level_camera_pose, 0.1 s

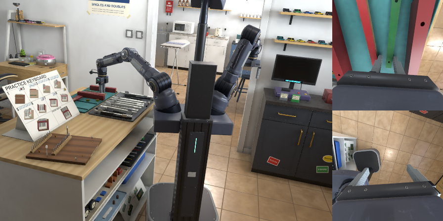R 611 435 1935, 0 100 0, 100 0 6, 110. L -442 675 2088, 0 100 -2, 29 2 96, 31. Base. Camera 1544, 3 35 93, 100 -8 0
R653609734500600500600500506110 L390669772500600498529502596031 B500500500

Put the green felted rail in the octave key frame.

L390669772500600498529502596003
